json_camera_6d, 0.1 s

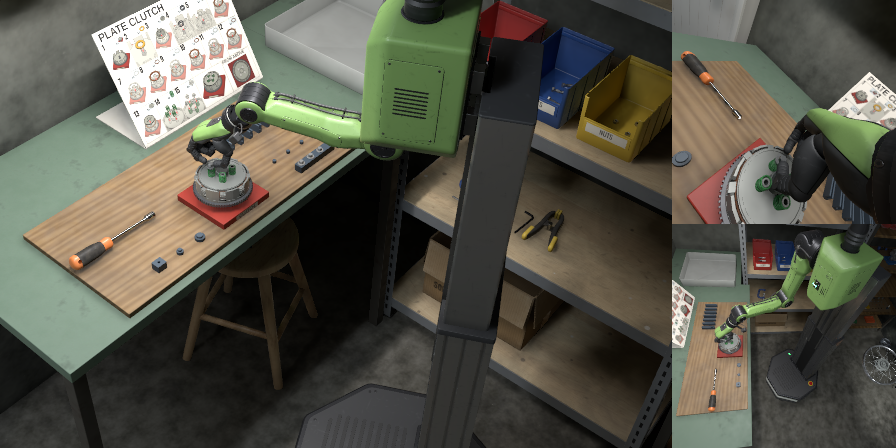R -281 -132 2089, -4 72 69, -92 -29 25, 6, tips 18 32 107, 18 62 108, 7 44 74, -10 41 66. Base. Camera 2317, 4 -73 -69
{"arm": {"position": [-0.281, -0.132, 2.089], "rotation": [-0.379, 0.629, -0.679, -0.925, -0.286, 0.251], "gripper": 0.006, "thumb": [0.018, 0.032, 0.107], "index": [0.018, 0.062, 0.108], "middle": [0.007, 0.044, 0.074], "ring": [-0.010, 0.041, 0.066]}, "base": [0.000, 0.000, 0.000]}

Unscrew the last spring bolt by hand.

{"arm": {"position": [-0.281, -0.132, 2.089], "rotation": [-0.378, 0.629, -0.679, -0.925, -0.286, 0.251], "gripper": 0.004, "thumb": [0.017, 0.035, 0.106], "index": [0.018, 0.059, 0.108], "middle": [0.007, 0.044, 0.074], "ring": [-0.010, 0.041, 0.066]}, "base": [0.000, 0.000, 0.000]}
